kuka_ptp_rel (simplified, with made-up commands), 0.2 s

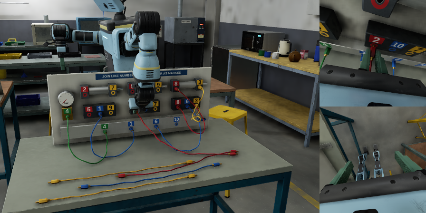R joints 97 35 -79 121 -85 100 -94, 346 -119 327, 0 0 -100, 0 -100 0, 110. L joints 5 119 -86 128 1 41 1, 15 380 170, -1 -77 -64, -100 1 1, 14. Torso joints 516. Base. Camera 395 1833 671, -31 -90 -30, -95 32 1

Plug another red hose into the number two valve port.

R: PTP_REL {A1 -0.10, A2 0.50, A3 0.08, A4 0.23, A5 -0.01, A6 -0.09, A7 -0.28}
L: PTP_REL {A1 -0.24, A2 -0.73, A3 0.33, A4 1.58, A5 -0.11, A6 -0.97, A7 0.35}
L: GRIP(0.2)
SET_base({forward 0.0, left 0.3, turn_left 0.00})
